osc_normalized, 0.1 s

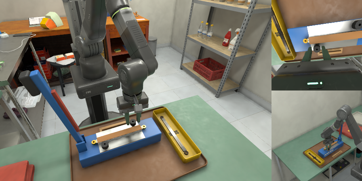R 525 46 95, 0 0 -100, -13 -99 0, 34. Base. Camera 928 -133 573, -73 35 -59, 44 90 -1

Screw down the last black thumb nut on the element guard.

[0.000, 0.000, 0.000, 0.000, 0.000, -0.077, 0.65, 0.000, 0.000, 0.000]
